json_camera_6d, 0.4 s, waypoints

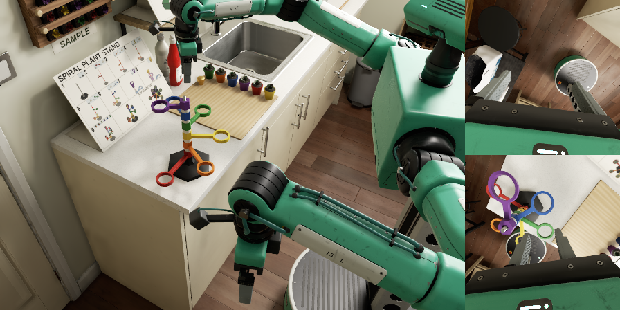R -143 -248 1217, -8 73 68, -22 -68 70, 43. L 33 205 723, -2 72 69, 18 -67 72, 110. Base. Camera 979, 3 -73 -69
{"right": {"position": [-0.143, -0.248, 1.217], "rotation": [-0.972, 0.093, -0.218, -0.222, -0.676, 0.703], "gripper": 0.043}, "left": {"position": [0.033, 0.205, 0.723], "rotation": [-0.984, -0.140, 0.114, 0.179, -0.675, 0.716], "gripper": 0.110}, "base": [0.000, 0.000, 0.000]}

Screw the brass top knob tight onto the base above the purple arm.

{"right": {"position": [-0.143, -0.272, 1.340], "rotation": [-0.963, -0.265, 0.051, 0.222, -0.668, 0.710], "gripper": 0.054}, "left": {"position": [0.033, 0.205, 0.722], "rotation": [-0.984, -0.141, 0.113, 0.179, -0.674, 0.717], "gripper": 0.110}, "base": [0.000, 0.000, 0.000]}
